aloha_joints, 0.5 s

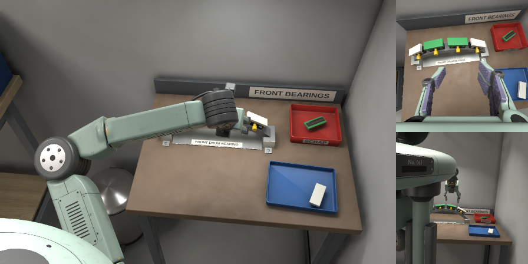R joints -64 111 68 112 94 89 -69, 759 56 1061, 54 16 -83, 29 -96 0, 70. Torso joints 619. Camera 156 -233 1837, 53 35 -77, 51 -86 -4
[-1.118, 1.929, 1.180, 1.953, 1.644, 1.562, -1.197, 0.58, 0.619]

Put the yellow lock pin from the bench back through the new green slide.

[-1.122, 1.932, 1.175, 1.963, 1.650, 1.560, -1.207, 0.58, 0.619]
